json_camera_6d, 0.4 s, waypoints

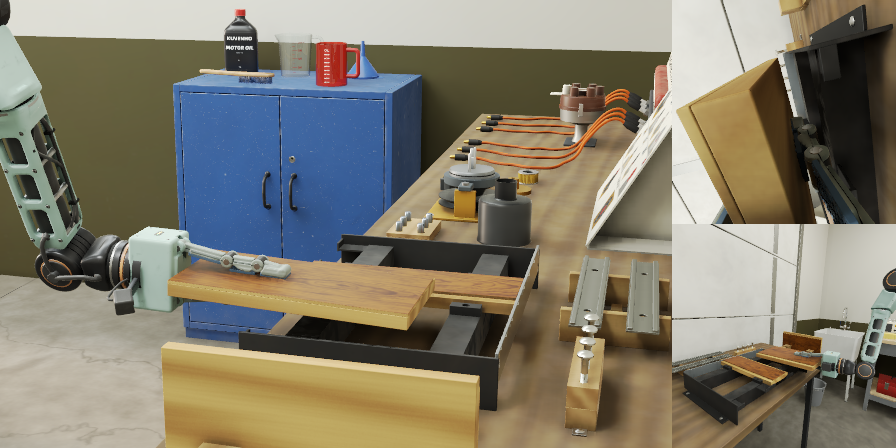R -80 74 1325, 97 10 -22, -5 97 26, 19. Base. Camera 521, 0 -96 -26
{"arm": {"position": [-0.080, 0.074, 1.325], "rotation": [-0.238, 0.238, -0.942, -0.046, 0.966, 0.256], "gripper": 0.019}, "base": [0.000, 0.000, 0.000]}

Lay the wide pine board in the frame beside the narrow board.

{"arm": {"position": [-0.079, 0.097, 1.338], "rotation": [-0.234, 0.325, -0.916, -0.054, 0.937, 0.346], "gripper": 0.001}, "base": [0.000, 0.000, 0.000]}
